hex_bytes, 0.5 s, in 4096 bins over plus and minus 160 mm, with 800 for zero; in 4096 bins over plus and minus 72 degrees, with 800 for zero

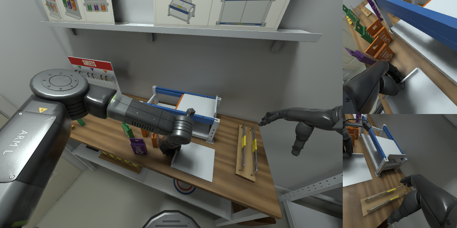R 346 308 223, 0 100 0, -26 0 97, 96, tips 15 -12 123, 21 106 124, 4 106 125, -13 107 122, -28 104 102. L 24 484 280, 37 93 -2, 80 -33 -51, 2, tips 16 -39 124, 20 -57 125, 4 -55 125, -12 -51 122, -27 -53 109. Base. Head 0 37. Camera 521, 0 68 73, 100 0 0

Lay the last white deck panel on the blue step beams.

80080080080080080000080080080080080080080080080080080080080080080084789A669800800800FFF800800800800800800800800800800800800800800800800800800800800
